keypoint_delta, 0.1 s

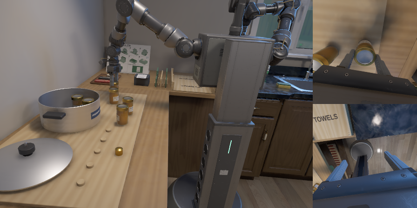R 571 174 1479, 0 100 0, 100 0 4, 110. L -256 406 1345, 1 100 0, 25 -1 97, 58. Base. Camera 508, 2 37 93, 100 -7 0

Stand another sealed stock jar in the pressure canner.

R500500500 L499486499497501489504500512 B500500500
